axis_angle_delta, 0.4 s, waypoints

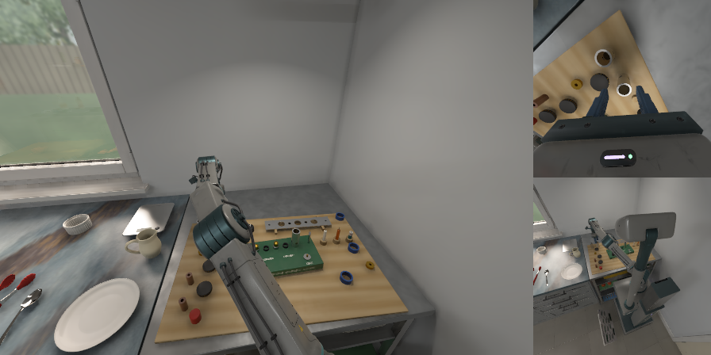R 689 254 1007, 0 0 -100, 88 -47 0, 50. Base. Camera 14 137 1539, 87 -13 -48, -14 -99 0

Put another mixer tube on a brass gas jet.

position: 0.1 -0.5 -3.6
base: 0.0 0.0 0.0
